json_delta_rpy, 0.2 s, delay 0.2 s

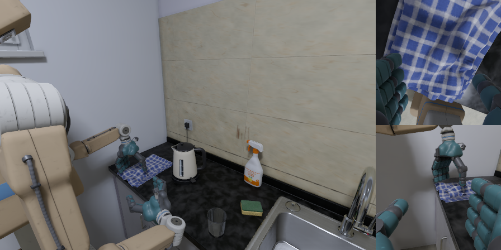R 381 -65 926, 31 95 -4, 95 -31 -1, 109, tips 0 -69 181, 43 66 184, 14 66 184, -14 66 184, -43 66 184. L 548 231 878, 10 -5 -99, 33 -94 8, 123, tips 0 76 181, 43 -73 184, 14 -73 184, -14 -73 184, -43 -73 184. Camera -59 -652 1515, 76 55 -34, 58 -81 -3

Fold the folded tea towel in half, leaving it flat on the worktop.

{"right": {"position": {"x": -0.2, "y": -0.3, "z": 0.0}}, "left": {"position": {"x": 14.0, "y": -4.4, "z": -10.5}, "rotation": {"roll": 2.1, "pitch": 2.3, "yaw": -4.3}}}
